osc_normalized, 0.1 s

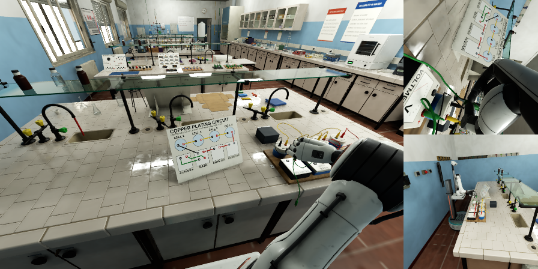R 536 -468 1061, 85 -27 -46, 32 95 3, 0, tips 25 52 155, 27 76 157, 9 64 89, -14 61 79, -31 60 72. Base. Camera 27 138 1599, 80 -15 -59, -18 -98 0

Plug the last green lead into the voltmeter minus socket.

[0.020, -0.002, -0.062, 0.006, 0.006, -0.011, 0.99, 0.000, 0.000, 0.000, 0.000, 0.000, 0.000, 0.000, 0.000, 0.000, 0.000, 0.000, 0.000, 0.000, 0.000, 0.000, 0.000, 0.000, 0.000]
